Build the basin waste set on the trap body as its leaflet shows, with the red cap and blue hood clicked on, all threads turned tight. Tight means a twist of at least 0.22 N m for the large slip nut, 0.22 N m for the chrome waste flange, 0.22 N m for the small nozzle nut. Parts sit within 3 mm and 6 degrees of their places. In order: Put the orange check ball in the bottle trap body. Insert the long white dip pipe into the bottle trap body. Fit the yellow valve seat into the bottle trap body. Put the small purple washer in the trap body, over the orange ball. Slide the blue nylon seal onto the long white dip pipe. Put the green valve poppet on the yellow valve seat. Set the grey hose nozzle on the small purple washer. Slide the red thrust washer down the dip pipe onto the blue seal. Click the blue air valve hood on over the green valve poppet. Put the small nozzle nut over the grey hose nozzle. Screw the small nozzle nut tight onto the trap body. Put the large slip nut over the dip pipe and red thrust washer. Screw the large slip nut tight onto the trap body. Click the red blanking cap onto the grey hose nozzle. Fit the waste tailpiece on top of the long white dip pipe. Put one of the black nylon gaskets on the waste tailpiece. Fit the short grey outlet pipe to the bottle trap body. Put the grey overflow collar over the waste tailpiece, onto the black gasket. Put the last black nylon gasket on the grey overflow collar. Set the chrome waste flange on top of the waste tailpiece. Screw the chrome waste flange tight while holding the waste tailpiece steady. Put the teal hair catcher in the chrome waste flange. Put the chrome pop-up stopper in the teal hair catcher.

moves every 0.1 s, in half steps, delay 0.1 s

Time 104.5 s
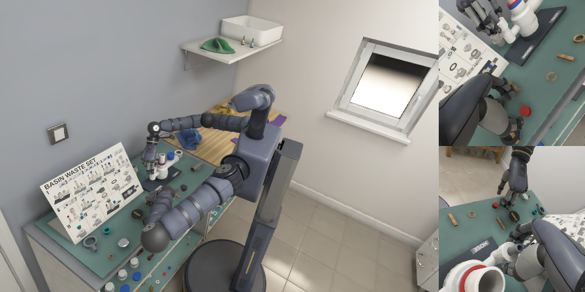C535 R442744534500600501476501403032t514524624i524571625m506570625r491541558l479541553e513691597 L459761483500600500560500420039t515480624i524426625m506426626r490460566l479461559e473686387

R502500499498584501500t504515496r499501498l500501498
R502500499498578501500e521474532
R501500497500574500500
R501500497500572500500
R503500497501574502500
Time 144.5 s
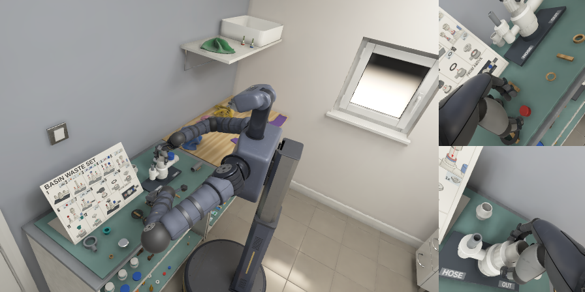C535 R452739550500600499433501574046t512515624i523576625m506577625r490543556l478541551e517701596 L459761483500600500560500420039t515480624i524426625m506426626r490460566l479461559e473686387

hold
R498500501502502499500
hold
hold
R500500500t504516498i500494500m500495499
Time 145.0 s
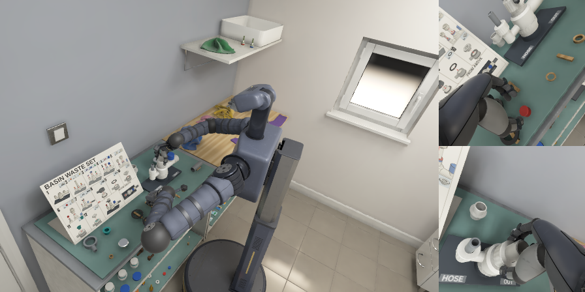C535 R452739550500600500435500576046t514515625i523576625m506577625r490543556l478541551e516701595 L459761483500600500560500420039t515480624i524426625m506426626r490460566l479461559e473686387

R502498499502498499500t502506500i500498500m500498500e498492505
R502500499502478499500t500499500i500501500m500501500e509486520
R502500499501452497500t500497500i500501500m500502500
R503500501499424498500t500497500i500503500m500503500
R503500503499404498500t499496500i500504500m500504500
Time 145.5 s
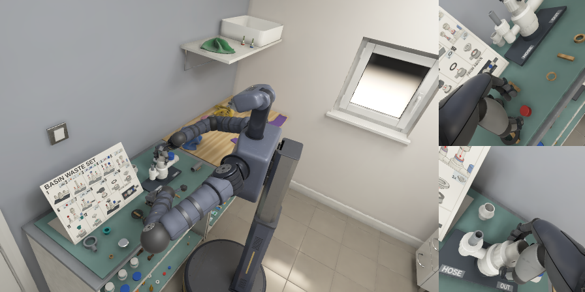C535 R452739549500600500413500549051t514513625i523579626m506580626r490543556l478541551e521698603 L458761483500600500561500420039t515480624i524426625m506426626r490460566l479461559e473686387

R503500503500394500500t500496500i500504500r500500503l500499501e560466565
R501500502498394501500t501498500i500503500r500500504l500498505
R501500502498402501500r500499504l500499504e538460540
R499498503500412500500r500498506l500500505
R499498503498416501500i501501500r500498504l501499504
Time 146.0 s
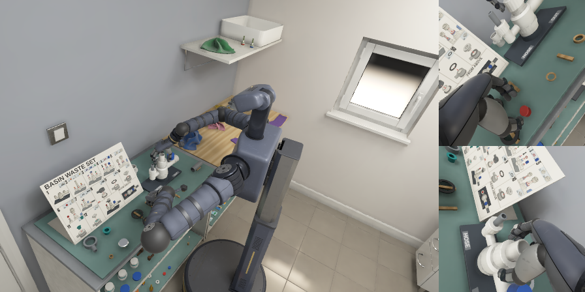C535 R453740550500600501408501460058t515510625i523583626m506583626r490542561l478540555e532689615 L459761483500600500560500420039t515480624i524426625m506426626r490460566l479461559e473686387

R499498503497418499500r500498503l501499504
R499498503497420499500r500500502
R498498501498418501500r500500502
R498500501500414500500
R498500501500408500500
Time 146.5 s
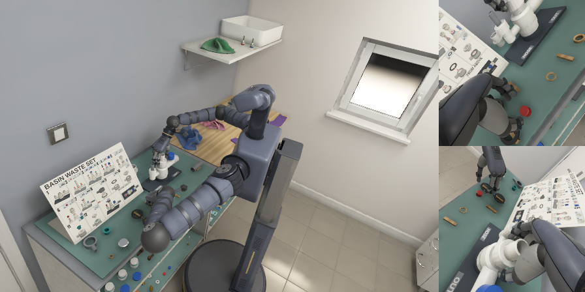C535 R452739550500600500463500407058t515510625i524584626m506583626r490541566l479539559e527688612 L459761483500600500560500420039t515480624i524426625m506426626r490460566l479461559e473686387

R499500498500400500500e433502445
R499502498500394500500
R497500499500392500500e420480422
R497500499502392499500t500506500i500494500m500495500
R500498500502392499500t500510500i500490500e429470412
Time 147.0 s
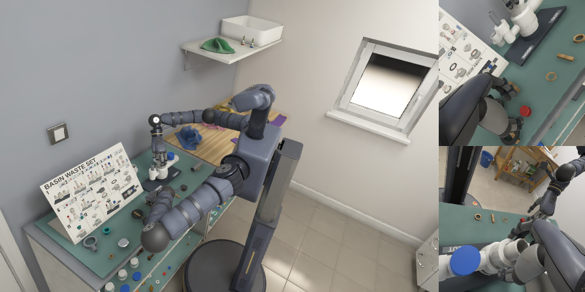C535 R452739550500600499556499417056t515511625i524582626m506582626r490541566l479539559e508686593 L458761483500600500560500420039t515480624i524426625m506426626r490460566l479461559e473686387

R502500499502406499500t500505500i500495500m500495500
R498498501503446501500t500499500i499500500m500494500
R499500503503488501500t500504499i499496499m500497499
R501500506504522500500t501512498i499492499m500495498r500500497l500501498
R501502506502554499500t501518497i499489498m500493497l501500497
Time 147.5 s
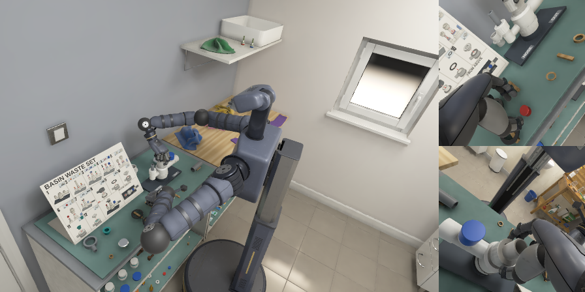C535 R452739549500600499584500446047t515515624i524579626m506577626r490541566l479539559e501683583 L459761483500600500560500420039t515480624i524426625m506426626r490460566l479461559e473686387

R500502504502584499500m500492498r500500497l501500497e547510569
R502500504502602499500t503517497i499489498m500491498r500500497l501501498
R502500504500610500500r500500497l500500498
R503500503501612502500r500500497l500500498
R503500503501612502500r500500497l500500498e581498575
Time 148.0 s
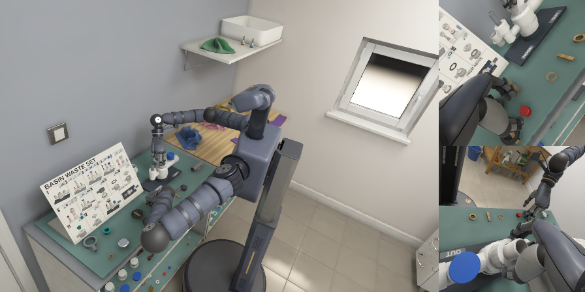C535 R452740550500600501516501401045t514517624i524578625m506576625r490540561l479540555e514687600 L459761483500600500560500420039t515480624i524426625m506426626r490460566l479461559e473686387

R503500501498606501500
R504500500498594501500i499490499r500501497l500501498
R504500498498584501500
R504500498498578501500
R505500498498576501500t504518497r499501499l500501499
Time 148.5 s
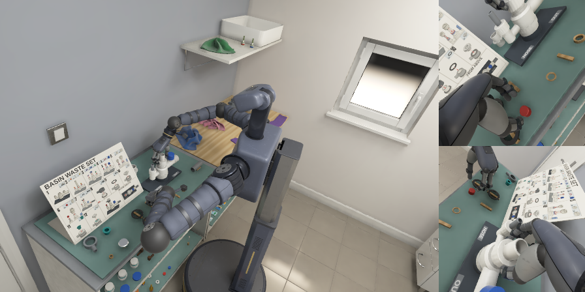C535 R452740550501600500429501430045t514516624i524577625m506576625r490541557l478541552e531684615 L459761483500600500560500420039t515480624i524426625m506426626r490460566l479461559e473686387

R505500496500576500500
R505502496500580500500
R504500494501588502500
R501500493501594502500
R501500493501600502500
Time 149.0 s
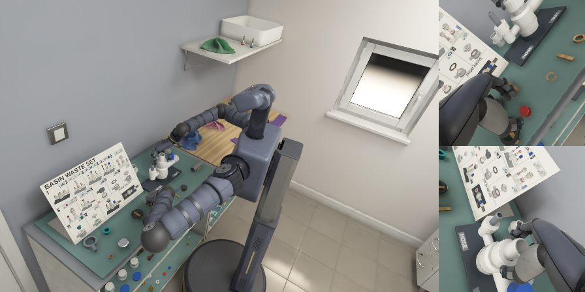C535 R452740551501600500400501500045t514516624i524577625m506576625r490542556l478542551e528688613 L459761483500600500560500420039t515480624i524426625m506426626r490460566l479461559e473686387

R499500494501606502500
R498500492501610502500t505518497r500501499e432532428
R498500492501598502500e440526431
R497500493501556502500e465514457
L499500498
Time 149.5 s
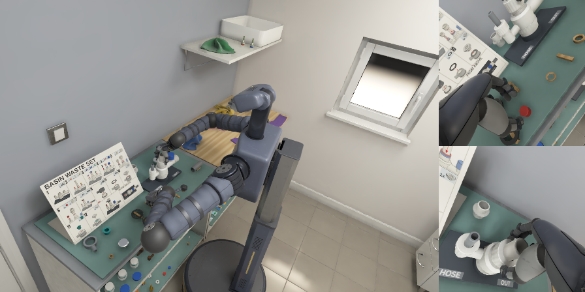C535 R453740550501600500433500575045t513516624i524577625m506576625r490543556l478542551e515695598 L459761483500600500560500420039t515480624i524426625m506426626r490460566l479461559e473686387

hold
Rt507518497
R499500498500500500500
hold
hold
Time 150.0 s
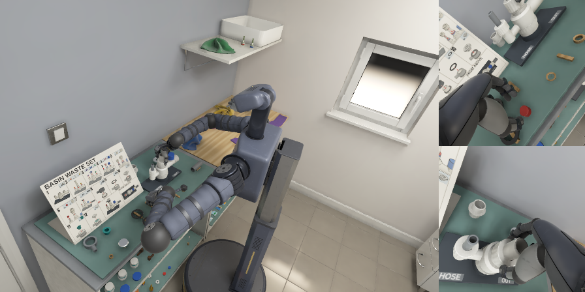C535 R453740550501600501434500575045t516516624i524577625m506576625r490543556l478542551e515695598 L459761483500600500560500420039t515480624i524426625m506426626r490460566l479461559e473686386

hold
R495500494t503514498i499492499m500495499
R494500492499498503500t501505500i500497500m500498500
R494498492499478503500t500499500i500501500m500501500
R495500494499452503500t501498500i500502500m500502500
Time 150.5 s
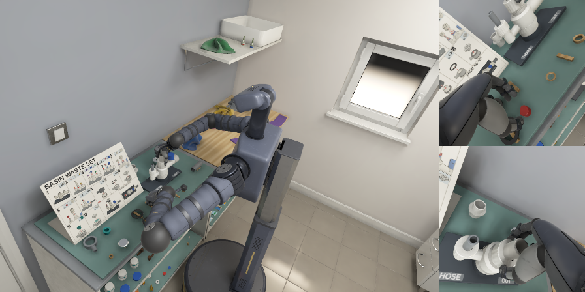C535 R453740550501600501429500571048t515515624i523579626m505577625r490543556l478542551e516694599 L459761483500600500560500420039t515480624i524426625m506426626r490460566l479461559e473686386

R498500496498424501500t501497500i500503500m500503500
R502500499498404501500t501496500i500505500m500503500e559470566
R503498503498394501500t500496500m501504500r500500503l500499502
R502498504498394501500i500502500r500499504l501498505
R501500502498404501500t499499500r500498507l500499504e539460537
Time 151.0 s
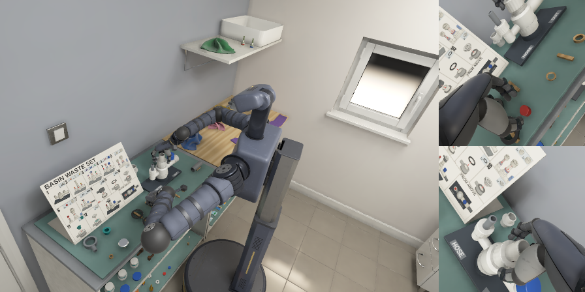C535 R453740550501600501400501492058t516510624i523583626m506582625r490542558l478540553e529688613 L459761483500600500561500420039t515480624i524426625m506426626r490460566l479461559e473686386

R499498503498414501500r500499504
R499498503498420501500r500501503l500500502
R498498501497424499500r500500502
R498498501497426499500r500500502
R497498499496424502500l500500502
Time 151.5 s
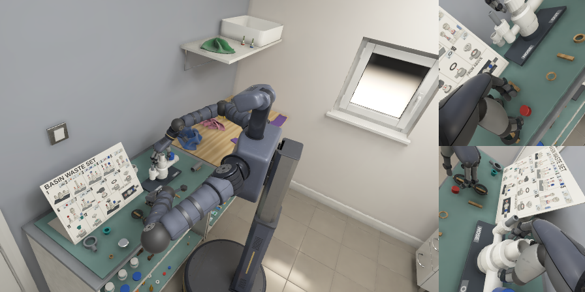C535 R452740550501600501433501426058t515510624i523583626m506583625r490541564l478540557e530682615 L459761483500600500560500420039t515480624i524426625m506426626r490460566l479461559e473686386

R499500498498420501500r500500502e472536473
R500500500500416500500l501500501
R500500500500408500500r500499501l501500501
R498500501500398500500
R497502499500394500500l500499501
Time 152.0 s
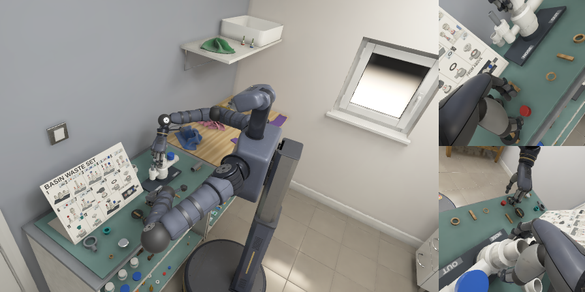C535 R452740550500600500510500400058t515510624i523583626m506583625r490540566l479540559e518688604 L459761483500600500560500420039t515480624i524426625m506426626r490460566l479461559e473686386

R497500499500392500500t500503500i500498500m500497500e422482417
R499498498502392499500t500510500i500490500m500495500
R500498500503394501500t500505500i500494500m500495500
R500500500503426501500t500504500i500495500m500495500
R499500503503468501500t500499500i500499500m500498500
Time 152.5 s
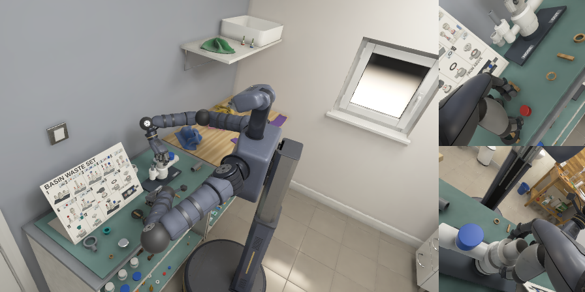C535 R452740549500600499585499447048t515515625i524579626m506578625r490540566l478539560e502684583 L458761482500600500560500420039t515480624i524426625m506426626r490460566l479461559e473686386

R500500504502506499500t500506499i500496499m500498499l501500499
R500500504502536499500t500513498i500493499m500495498r500500497l501500497e514500526
R500502504503570501500t501518497i499490499m500492498
R500502504503596501500r500500497l501500497
R502500504500608500500t503517497i499489498m500491498r500500497l501501497e569514587
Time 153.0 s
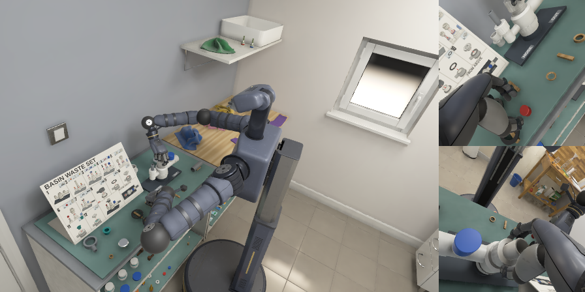C535 R452740550500600500554500416045t514517624i524578626m506577625r490540563l479539557e508686593 L459761483500600500560500420039t515480624i524426625m506426626r490460566l479461559e473686386

R502500504500610500500
R503502501500610500500r500500497l500500498
R503500501498610501500t504517497i499490499r500501497l500500498
R504500500498600501500e564486554
R504500498498588501500
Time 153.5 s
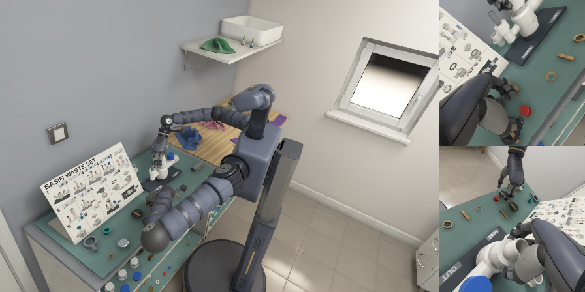C535 R452740550501600501459501409045t514517624i524578625m507576625r490541559l479540553e527686612 L459761483500600500560500420039t515480624i524426625m506426626r490460566l479461559e473686386

R505500496499580503500t504518497r500501498l500501498
R505500496501576502500e523496516
R505502496500576500500
R504502494500578500500t505518497r499501499l500501499
R504500494500582500500
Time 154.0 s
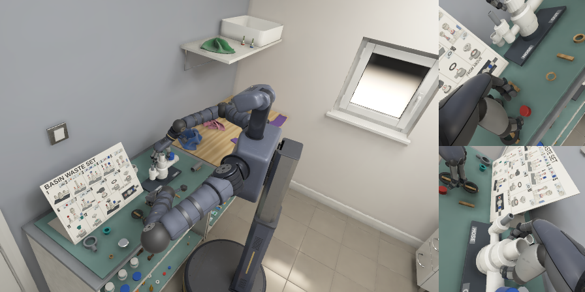C535 R452740551501600501409501459045t514516624i524577625m506576625r490542557l478541551e532685616 L459761483500600500560500420039t515480624i524426625m506426626r490460566l479461559e473686386

R501500493498588501500
R501500493499596503500
R500500491501604502500
R498500490500610500500e432530432
R498500490500608500500e429526422
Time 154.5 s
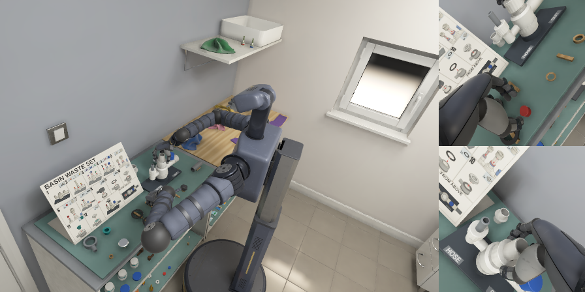C535 R453740550501600499412501548045t513516624i524577625m506576625r490542556l478542551e521694605 L459760483499600500560500420039t515480624i524426625m506426626r490460566l479461559e473686386

R498500490503576501500t507519497i498491499m499493499r500501500
R497500493503534501500
hold
hold
R499500498500500500500
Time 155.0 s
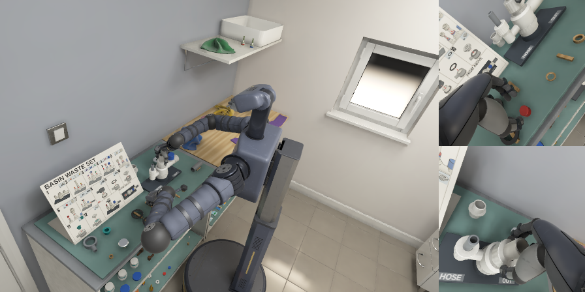C535 R453740550500600501434500575045t515516624i523578626m505576625r490543556l478542551e515696597 L459761483500600500560500420039t515480624i524426625m506426626r490460566l479461559e473686386

hold
hold
hold
R497500497
R496500495t502509499i500495499m500497499
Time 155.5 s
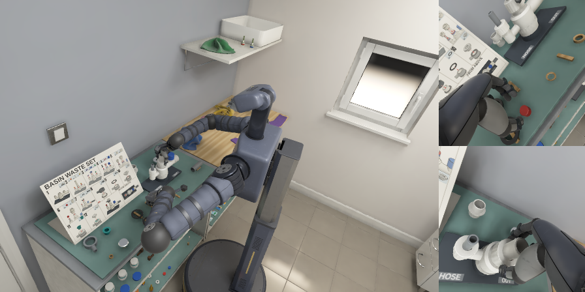C535 R453740550501600501434500575045t516516624i523578626m505576625r490543556l478542551e515696597 L459761483500600500560500420039t515480624i524426625m506426626r490460566l479461559e473686386

R495500494t499500500i500500501m500501500
R494500492499488503500t500499500i500502500m500502500
R495500494498466501500t501497500i500503500m500503500
R499500498498438501500t501496500i500504500m500503500
R502500499498412501500t500495500i500504500m500504500r500499502l500499501e552474562
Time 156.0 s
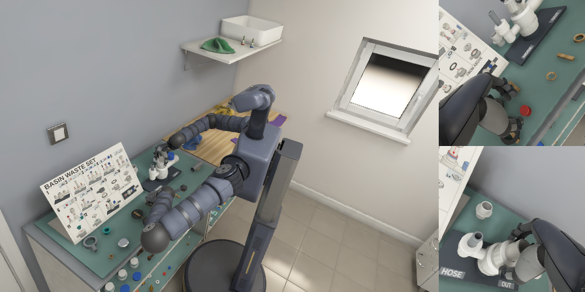C535 R452740549501600500418500557053t516513624i523582626m505580625r490543556l478542551e519695602 L458761483500600500561500420039t515480624i524426625m506426626r490460566l479461559e473686386

R503500501498398501500i501502500m501504500r500500504l501498505
R502498504498392501500t500499500r500499504l500499504
R501498502498398501500m501501500r500497504l501498504e547460545
R500498500498410501500r500498504l500499504e528452531
R500498500498418501500r500499505l501500504
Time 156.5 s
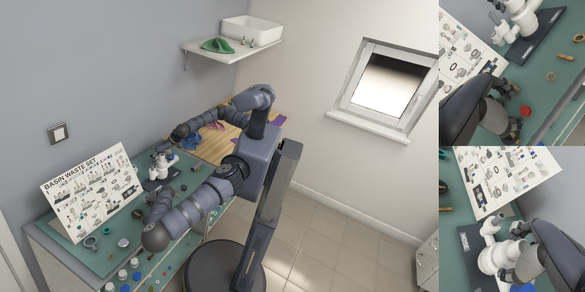C535 R453740549501600501405501468058t516510624i524584626m506583625r490540562l478539556e531685615 L459761483500600500560500420039t515480624i524426625m506426626r490460566l479461559e473686386

R499498503498422501500
R497498503498424501500t499500500
R499500503498424501500l500500501
R498500501498422501500
R497500499498416501500
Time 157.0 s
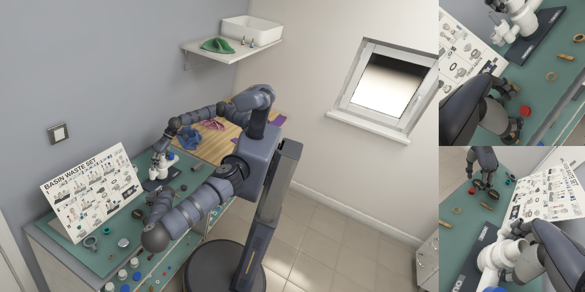C535 R452740550500600500451501413058t515510624i524584626m506583625r490540566l479539559e528684614 L459761483500600500560500420039t515480624i524426625m506426626r490460566l479461559e473686386

R499498498500410500500
R499500498500400500500
R497500499500394500500
R499500498500392500500
R499498498502392499500t500505500i500494500m500495500
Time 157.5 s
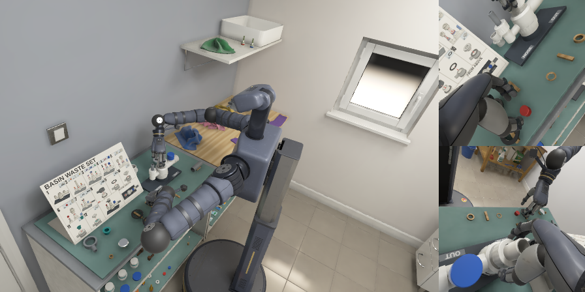C535 R452740550500600499541499409058t515510624i524584626m506583625r490540566l478539560e511687597 L459761483500600500560500420039t515480624i524426625m506426626r490460566l479461559e473686386

R500500500503392501500i500490500e431476411
R500500500503410501500i500496500m500495500
R499498503503450501500t500504500m500495500
R499498503502492499500t500499500i500498499m500498500
R500500504502526499500t500505499i500494499m500498499l500500499
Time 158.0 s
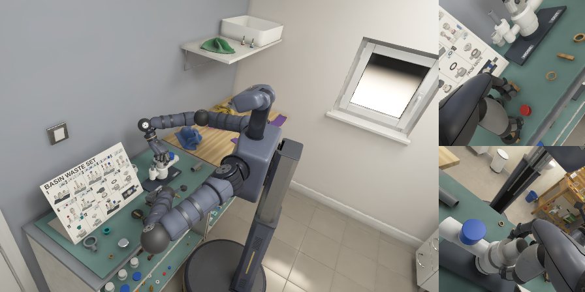C535 R452740549500600499586499448049t515515625i524579626m506577626r490540566l478539560e501683583 L459761483500600500560500420039t515480624i524426625m506426626r490460566l479461559e473686386

R500502504502556499500t501512498i499491498m500495498r500500497l501500497
R499502503503586501500t502517498i499489499m500492498e548512571
R501500502501604502500r500500497
R502500504500610500500t502516498i499489499m500492499r500500497l501500498
R502500504498610501500t502517497l501500498e579506582
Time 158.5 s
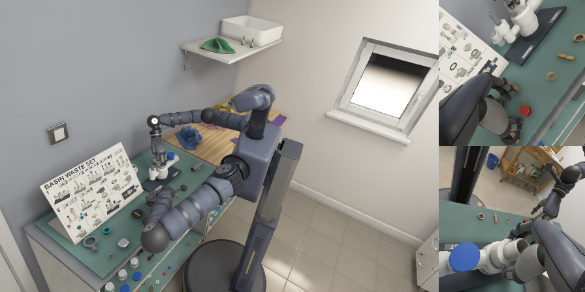C535 R452740550500600501525501403046t514516624i524577626m506576625r490540562l479539556e514687600 L459761483500600500560500420039t515480624i524426625m506426626r490460566l479461559e473686386

R503500501500610500500m500492498r500500497l500500498
R503500501500606500500r500500497l500500498
R504500498499594503500
R504500498499582503500t503517497r500501497l500501498
R504500498498578501500
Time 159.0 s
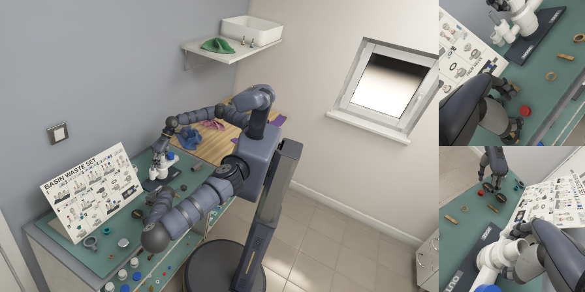C535 R452740550500600501438501421045t513516624i524577626m506576625r490540558l479540553e530685615 L459761483500600500560500420039t515480624i524426625m506426626r490460566l479461559e473686386

R503500497500576500500
R505500496500576500500t504517497r500501499l500501499
R505500496500580500500
R502500495500586500500
R502500495501594502500t505517497r499502499l500501499
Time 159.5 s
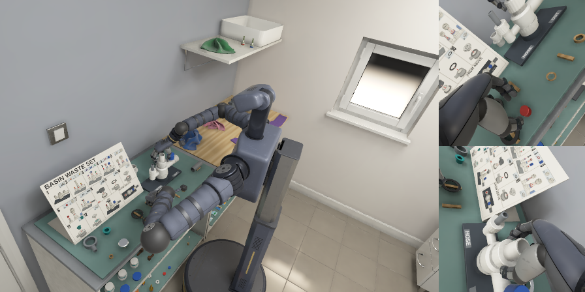C535 R452740550501600500401501484045t514516624i524577626m506576625r490541557l478541551e530686614 L459761483500600500560500420039t515480624i524426625m506426626r490460566l479461559e473686386

R501500493501602502500
R500500491500608500500
R498500492500610500500e431532426
R498500492503592501500e440522431
R498500492503550501500
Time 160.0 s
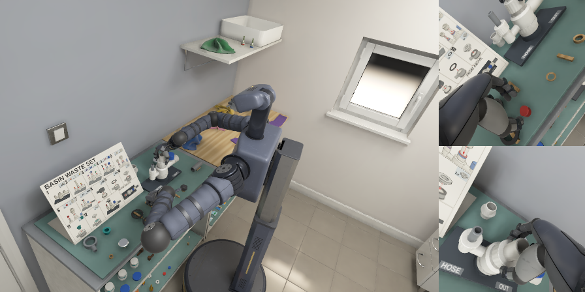C535 R453741550500600500429500571046t514516624i524577626m506576625r490543556l478542551e516695599 L459761483500600500560500420039t515480624i524426625m506426626r490460566l479461559e473686386

hold
hold
hold
R499500498500500500500
hold
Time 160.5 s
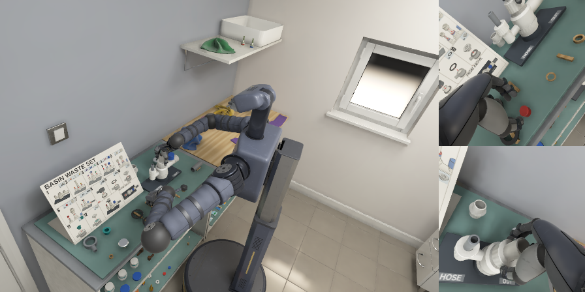C535 R453741550500600501434500575045t514516624i524577626m506576625r490543556l478542551e515695598 L459761483500600500560500420039t515480624i524426625m506426626r490460566l479461559e473686386

hold
hold
R498500495t504512499i499493499m500495499
R497500493498498501500t501504500i500498500m500499500
R497498493498478501500t500499500i500501500m500501500
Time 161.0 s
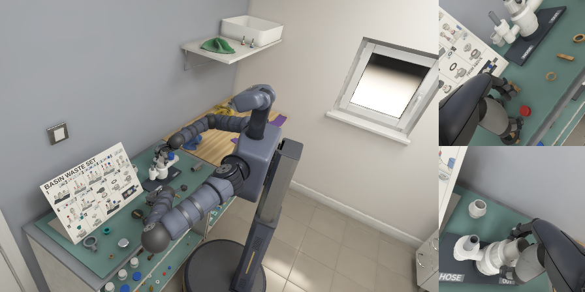C535 R453741550500600500434500575047t514515624i524577626m506577625r490543556l478542551e515695598 L459761483500600500560500420039t515480624i524426625m506426626r490460566l479461559e473686386

R497500493498452501500t500498500i500502500m500502500
R498500496500424500500t500497500i500503500m500503500
R502500499500402500500t500496500i500505500m500503500e558470564
R503498501498394501500t501496500m500504500r500499502l500499501
R503498503498394501500t501498500r500498506l500498503
